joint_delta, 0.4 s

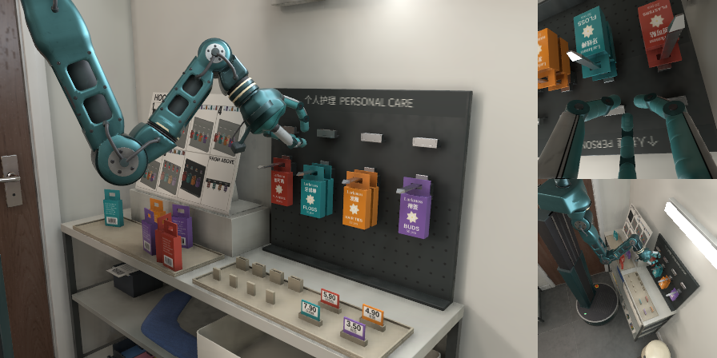R joints -14 12 129 -23 -104 -59, 547 103 311, 77 39 -51, -4 83 56, 24, tips 0 -20 152, 17 10 152, -18 10 152. Torso joints 840. Base. Camera 265 -838 427, 22 95 -21, 97 -23 0

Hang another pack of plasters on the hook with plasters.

R461434557661466906501i501501500m500500500
